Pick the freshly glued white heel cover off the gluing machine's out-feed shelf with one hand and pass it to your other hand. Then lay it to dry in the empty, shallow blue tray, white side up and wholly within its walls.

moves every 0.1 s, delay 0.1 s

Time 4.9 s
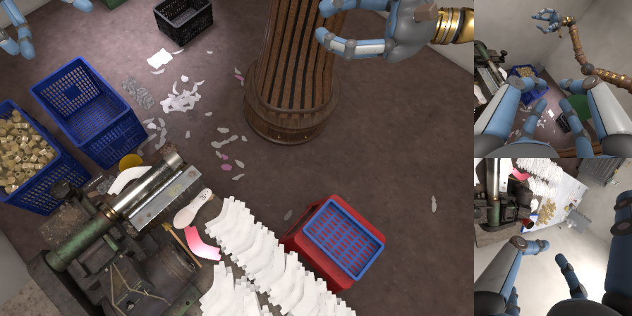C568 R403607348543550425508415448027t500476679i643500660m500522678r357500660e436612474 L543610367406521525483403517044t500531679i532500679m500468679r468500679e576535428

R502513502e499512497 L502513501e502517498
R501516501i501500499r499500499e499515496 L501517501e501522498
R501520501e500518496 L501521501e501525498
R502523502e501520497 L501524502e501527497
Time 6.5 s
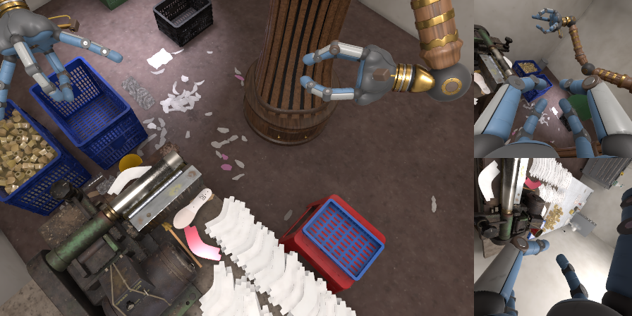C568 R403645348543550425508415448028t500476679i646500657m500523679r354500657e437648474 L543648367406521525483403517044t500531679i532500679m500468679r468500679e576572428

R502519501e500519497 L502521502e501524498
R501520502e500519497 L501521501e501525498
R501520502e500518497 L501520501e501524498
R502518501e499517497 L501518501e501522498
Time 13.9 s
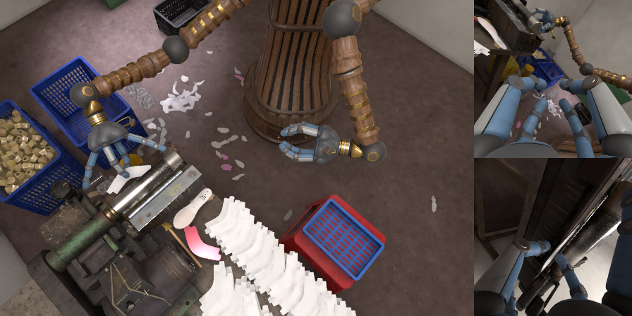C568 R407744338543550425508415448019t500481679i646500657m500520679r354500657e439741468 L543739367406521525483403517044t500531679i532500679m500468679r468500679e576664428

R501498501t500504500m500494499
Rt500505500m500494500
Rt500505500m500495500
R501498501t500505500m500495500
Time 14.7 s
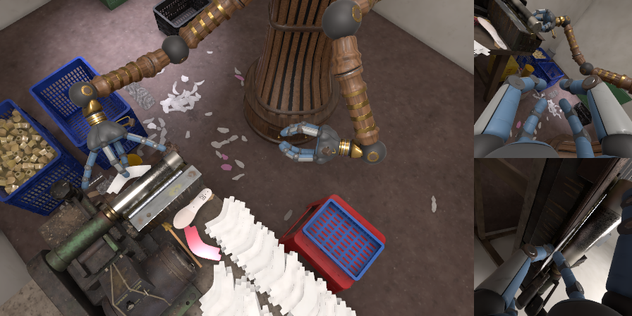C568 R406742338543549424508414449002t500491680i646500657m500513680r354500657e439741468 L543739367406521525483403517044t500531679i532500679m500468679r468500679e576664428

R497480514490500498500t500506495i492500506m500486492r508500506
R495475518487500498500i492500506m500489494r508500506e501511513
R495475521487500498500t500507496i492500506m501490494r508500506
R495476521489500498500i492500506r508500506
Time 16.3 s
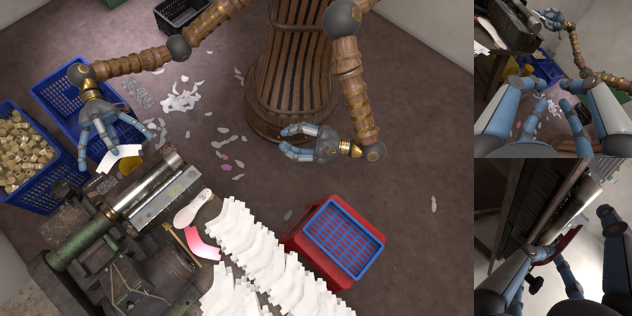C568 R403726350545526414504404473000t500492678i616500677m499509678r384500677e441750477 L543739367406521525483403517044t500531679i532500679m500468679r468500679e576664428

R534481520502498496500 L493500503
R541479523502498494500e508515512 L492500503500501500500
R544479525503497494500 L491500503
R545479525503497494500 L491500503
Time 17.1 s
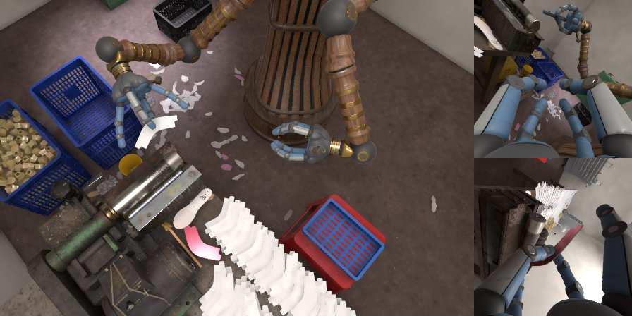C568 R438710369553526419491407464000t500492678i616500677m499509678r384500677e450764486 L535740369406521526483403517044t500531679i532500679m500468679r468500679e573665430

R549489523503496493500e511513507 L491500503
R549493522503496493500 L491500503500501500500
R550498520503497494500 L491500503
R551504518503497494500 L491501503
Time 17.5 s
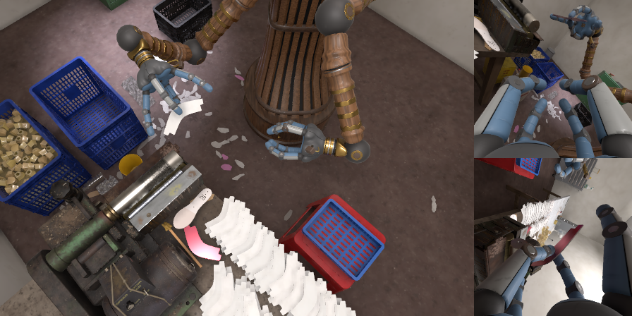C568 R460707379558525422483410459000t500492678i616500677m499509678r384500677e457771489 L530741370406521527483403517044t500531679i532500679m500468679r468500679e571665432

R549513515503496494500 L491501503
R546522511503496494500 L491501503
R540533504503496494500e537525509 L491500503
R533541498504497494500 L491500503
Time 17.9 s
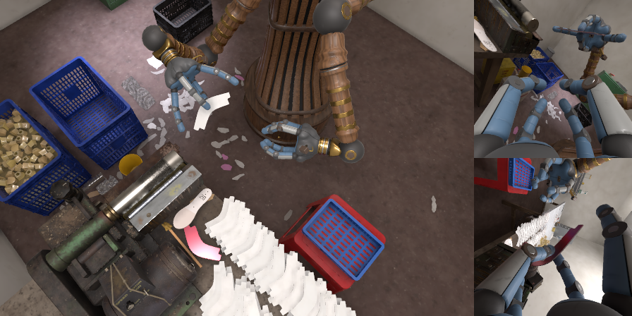C568 R481714384563523426477414454000t500492678i616500677m499509678r384500677e472782492 L526742371406521527483403517044t500531679i532500679m500468679r468500679e569666433

R524545493504497494500 L491500503
R517548490503497494500 L491501503500501501500e501502499
R511550487503497495500 L491501503
R507549485504498495500 L492500503
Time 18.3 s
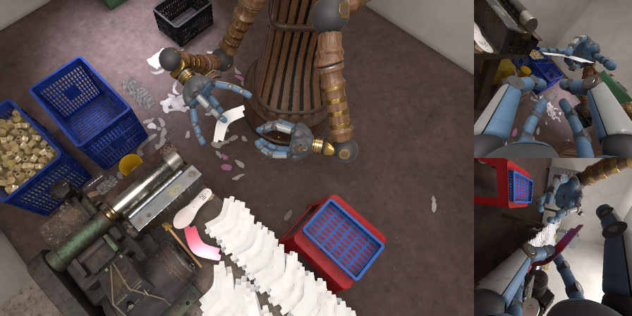C568 R490735381568520429471419449000t500492678i616500677m499509678r384500677e489790495 L522742372406520528484403517044t500531679i532500679m500468679r468500679e569666434

R503541487504498496500 L493500503
R500531490503499497500 L495500502
R500516495 L498499502
hold
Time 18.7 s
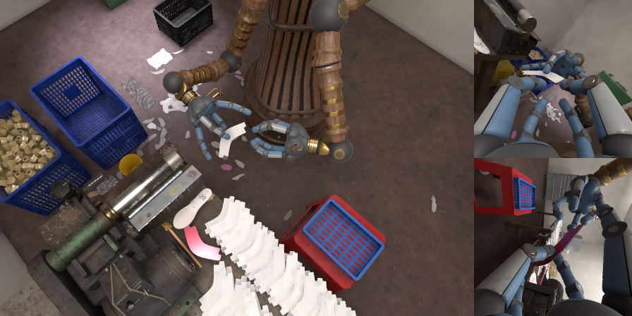C568 R491752375571519432467423445000t500492678i616500677m499509678r384500677e494792496 L518743372406520528484403517044t500531679i532500679m500468679r468500679e568666435

hold
R501498501500500500500
Rt500507496m502491495
hold
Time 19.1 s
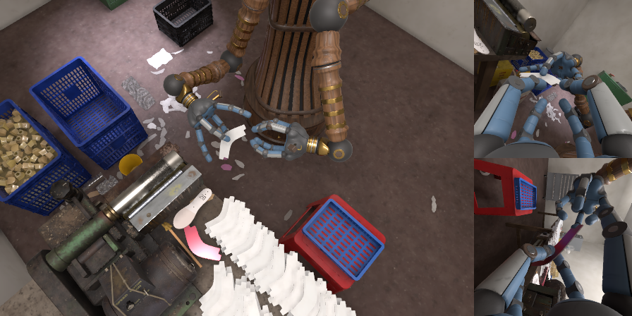C568 R491752375571519432467423445000t500492678i616500677m499509678r384500677e494792496 L519743372406520528484403517044t500531679i532500679m500468679r468500679e568666435

R500499501
L500498500
R500500501 L499498500
L500498500
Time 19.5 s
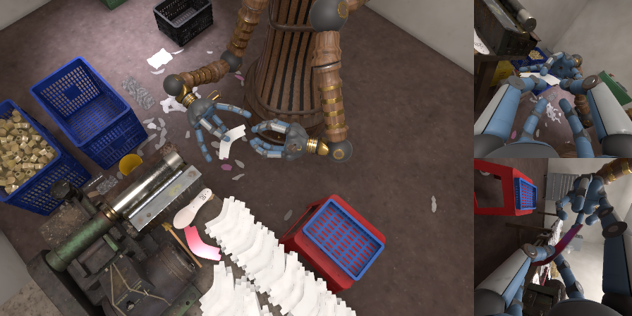C568 R491753375571519432467423445000t500493678i616500677m500509678r384500677e494792496 L518742372406520528484403517044t500531679i532500679m500468679r468500679e568666435

R500499501
hold
hold
L489502506
L477504511500499500500t500497499i498500500m500502500r502500500
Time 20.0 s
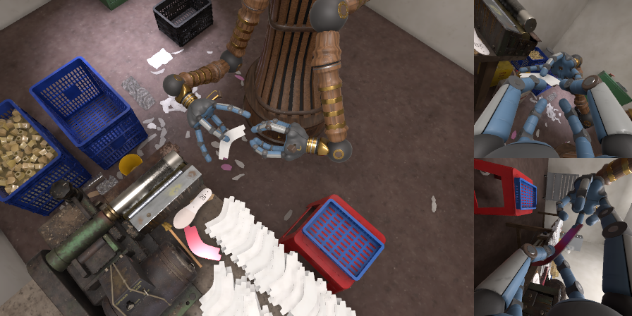C568 R491753375571519432467423445000t500493678i616500677m500509678r384500677e494792496 L516743373406520528484403517044t500531679i532500679m500468679r468500679e567666436

L473505512t500494499i496500500m500504500r504500500
L477504509t500495500i496500500m500504500r504500500
L483503507t500496500i495500500m500505500r504500500
L490502505t500496500i495500500m500505500r505500500e498500503
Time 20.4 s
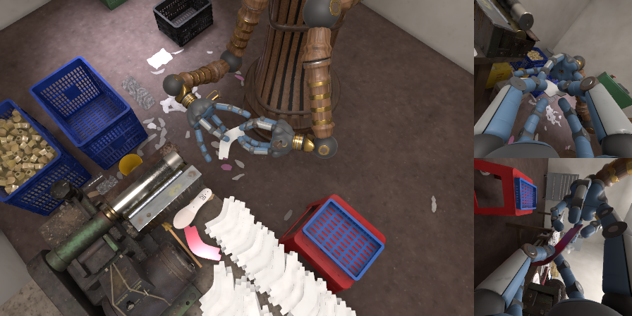C568 R491753375571519432467423445000t500493678i616500677m500509678r384500677e494792496 L506745377406520528484403516034t500526679i528500679m500472679r472500679e563668440

L496501502t500495500i495500500m500505500
L499499501i495500500m500505500r505500500
Lt500496500i495500500m500505500r505500500
Lt500496500i495500500m500505500r505500500
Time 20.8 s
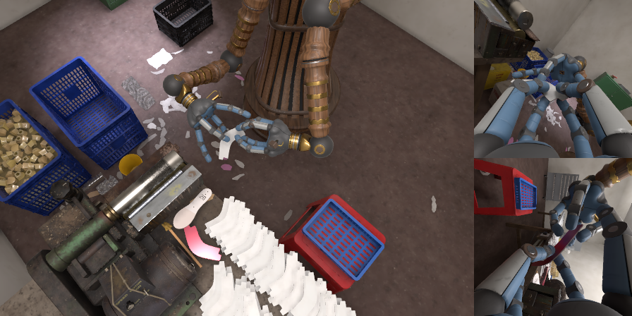C568 R491753375571519432467423445000t500493678i616500677m500509678r384500677e494792496 L504745377406520528484403517024t500521679i522500679m500478679r477500679e563667440

Lt500496500i495500500m500505500r505500500
Lt500496500i495500500m500505500r505500500
Lt500495500i495500500m500505500r505500500
Lt500495500i494500500m500506500r505500500
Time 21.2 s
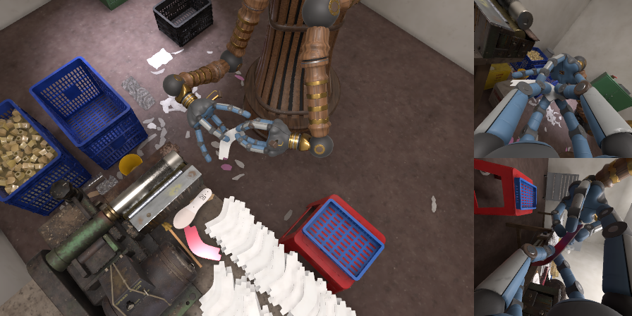C568 R491753375571519432467423445000t500493678i616500677m500509678r384500677e494792496 L504745377406520528484403517013t500516679i517500679m500483679r483500679e563667440

Lt500495500i494500500m500506500r506500500
Lt500495500i494500500m500506500r506500500
Rt500506496m501491495 Lt500499500i498500499m500503499r502500499
Rt500503499m501496498 Lt500496497i493500496m500507496r506500496
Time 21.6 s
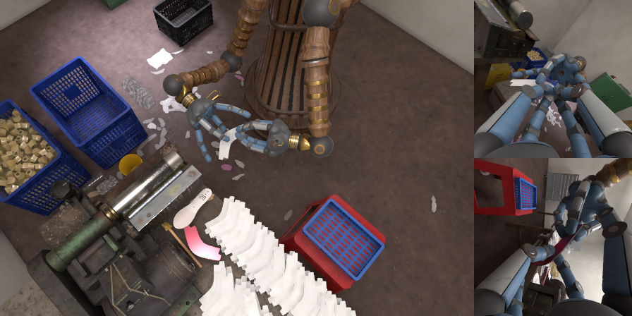C568 R491753375571519432467423445000t500493678i616500677m500509678r384500677e494792496 L504745377406520528484403517006t500513680i513500680m500487680r486500680e563667440

Rt500499500m500501500 L501499501t500493495i489500493m501511493r510500493
Rt500499500m500501500 Lt500491495i487500492m501513492r512501493
Rt500498500m500502500 Lt500492495
Rt500498500m500502500 Li488499493m501511493
Rt500496500m500504500
Rt500493500i515500492m500505500r485500492 Lt500493496
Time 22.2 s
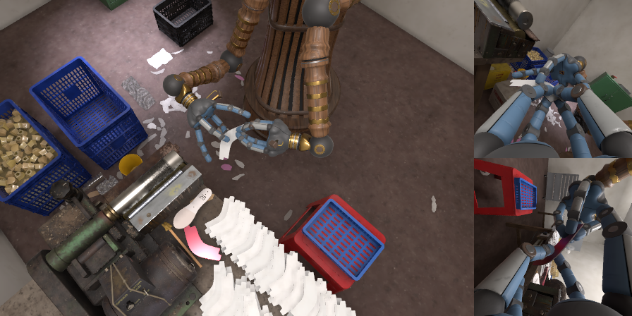C568 R491753375571519432467423445003t500490678i616500677m500512679r384500677e494792496 L504745377406520528484403517004t500512678i512500679m500488679r488500678e563667440

Ri522500487m500505500r478500487
Rt500496501i522500486r478500486
Rt500498501i515500490r485500490
R496497505t500493501i510500492m500507501r490500492 L506500498499498499500
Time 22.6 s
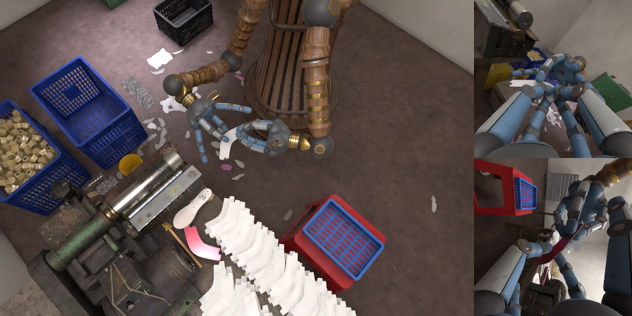C568 R491753375571519432467423445015t500483679i637500665m500517678r363500665e494792496 L504745377406520528484403517004t500512678i512500679m500488679r488500678e563667440

R489496512t500488500i507500494m500512500r493500494 L514501494499495497500
R483494518t500489500 L524504488500490495500
R480493522t500493500m500508500 L533509480500486493500
R477492523e487497506 L538513476500484491500
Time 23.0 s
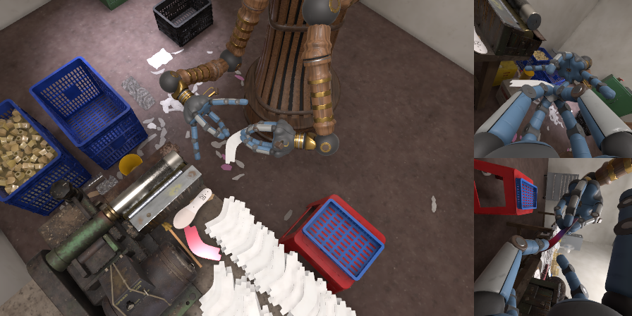C568 R485751381571519432467423445036t500472679i645500658m500527678r355500658e492791497 L512747372405526517477404515004t500512678i512500679m500488679r488500678e563664441

R477492523r499500499 L538515475500484490500e495504505
R480493520 L537515474500484490500e494508505
R486495515 L536515474499483490500
R492497509 L537515474499483491500
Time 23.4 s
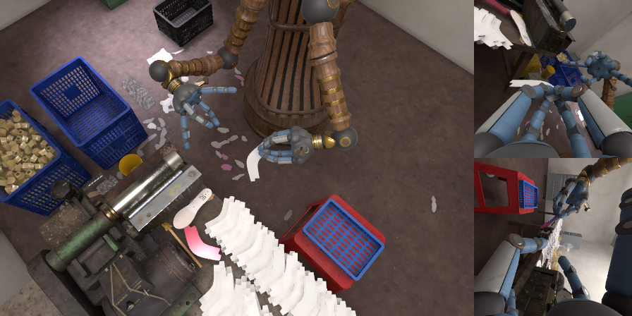C568 R475748390571519432467423445040t500470679i645500658m500530679r354500657e488790500 L528755359408540494460409507004t500512678i512500679m500488679r488500678e562665442

L537516474500483491500
L536517474500483490500m502511494r510502494
L535517474500483490500e499504500
L535516474499483490500e499504500
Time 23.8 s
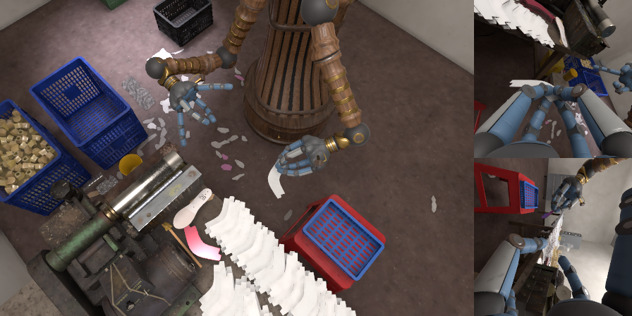C568 R474748391571519432467423445040t500470679i645500658m500530679r354500657e488790500 L545763347419552472447415495004t500512678i512500679m500488679r488500678e562666442

L536517474499483490500e499505500
L535518474500483490500
L534519474500483490500
L533518474499483490500
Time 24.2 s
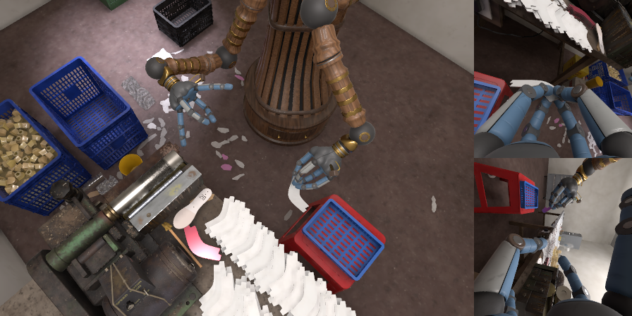C568 R474748391571519432467423445040t500470679i645500658m500530679r354500657e488790500 L561771334437562454439424480004t500512678i512500679m500488679r488500678e561670441

L534518473499483490500
L534519473499483490500
L533520474499482490500e501517496
L533521474499482490500e502516496
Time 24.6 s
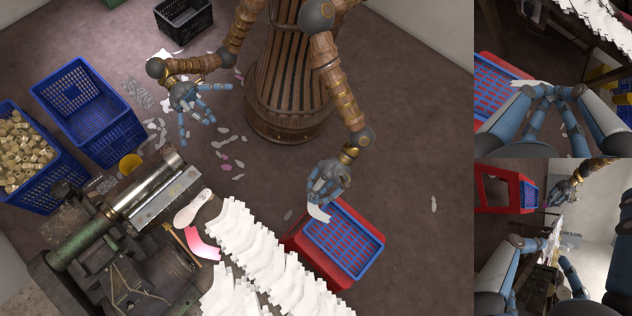C568 R474748391571519432467423445040t500470679i645500658m500530679r354500657e488790500 L577780321460570440435433465004t500512678i512500679m500488679r488500678e562676440

L533521473500483490500
L532522473500483490500
L531522474499483490500
L531525475499483490500
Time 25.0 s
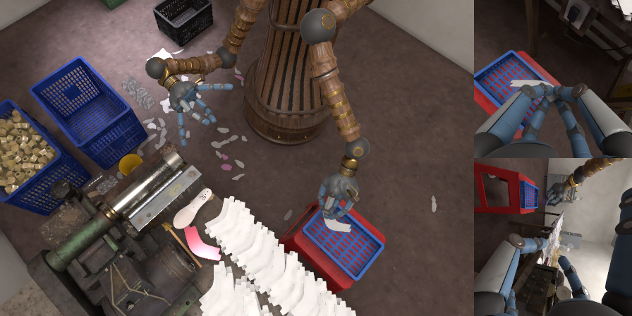C568 R474748391571519432467423445040t500470679i645500658m500530679r354500657e488790500 L592790309487574434437442448004t500512678i512500679m500488679r488500678e565684435

L530527475500483490500
L524525480500486491500m503511494r509503495e535496468
Re501497500 L514519486499490494500e540487467
L508513492498493496500
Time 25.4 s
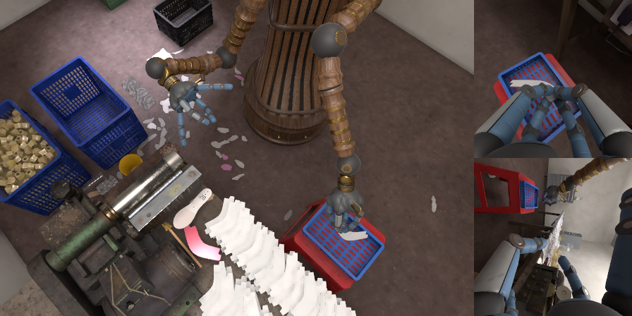C568 R474748391571519432467423445040t500470679i645500658m500530679r354500657e488789500 L605802299512574434443451434004t500512678i512500679m500488679r488500678e579683423

L504505497499496498500
hold
hold
hold
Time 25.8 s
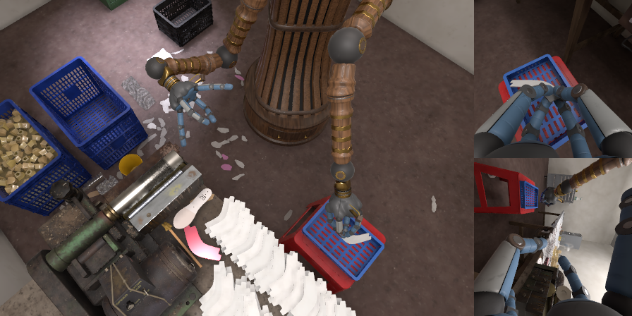C568 R474748391571519432467423445040t500470679i645500658m500530679r354500657e488790500 L606804297518573434445451432004t500512678i512500679m500488679r488500678e584681419

L501500501
hold
R502499500
hold
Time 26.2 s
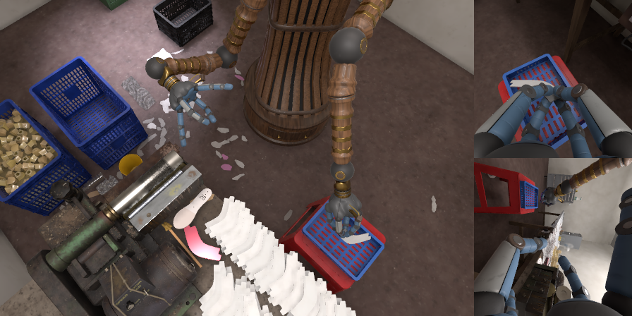C568 R474748391571519432467423445040t500470679i645500658m500530679r354500657e488790500 L606805297518573434445451432004t500512678i512500679m500488679r488500678e585681419

R502499501
hold
hold
L503504499e504508497
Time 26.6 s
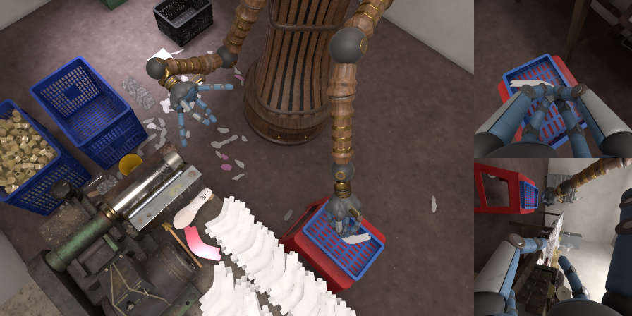C568 R474748391571519432467423445040t500470679i645500658m500530679r354500657e488790500 L606805297518573434445451432004t500512678i512500679m500488679r488500678e585681419

L504509497t500494496i490499494m503508495r506503496e507513494
Re500499499 L505512495t500495497i492499495m503506497r504503498e510516493
R501498501e500500499 L505514493t500496498i494499497m503504498r503502499e511520493
Re497501500 L505524491t500497498i495499497m503503498r502502499e514531492
